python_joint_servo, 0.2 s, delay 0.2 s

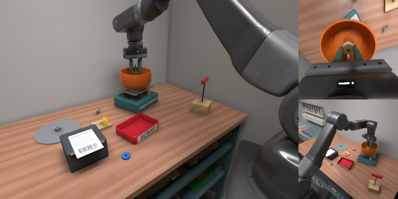R joints 19 60 43 0 77 -167, 692 -287 186, 0 0 -100, 53 85 0, 30. Torso joints 503. Base. Camera 183 348 402, 50 -76 -42, -83 -56 0
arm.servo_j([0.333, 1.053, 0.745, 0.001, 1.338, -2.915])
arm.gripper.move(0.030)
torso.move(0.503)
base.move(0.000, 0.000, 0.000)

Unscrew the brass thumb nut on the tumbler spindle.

arm.servo_j([0.333, 1.054, 0.742, 0.001, 1.341, -2.918])
arm.gripper.move(0.045)
